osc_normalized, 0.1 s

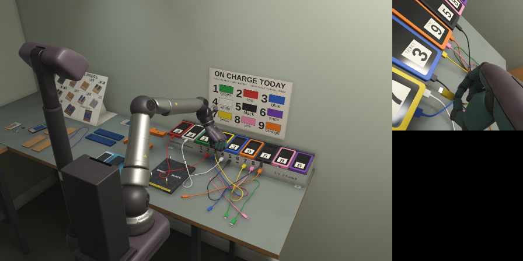R 611 -55 917, -11 6 -99, -10 -99 -5, 0, tips 17 39 107, 19 52 108, 7 44 67, -10 42 59, -22 40 54. Base. Camera -618 -636 1802, 76 43 -49, 49 -87 0

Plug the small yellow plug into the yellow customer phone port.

[0.000, 0.036, -0.059, 0.002, 0.005, 0.000, 1.00, -0.001, 0.009, -0.003, 0.000, 0.000, 0.000, 0.000, 0.000, 0.000, 0.000, 0.000, 0.000, -0.002, 0.003, -0.008, 0.000, 0.000, 0.000]
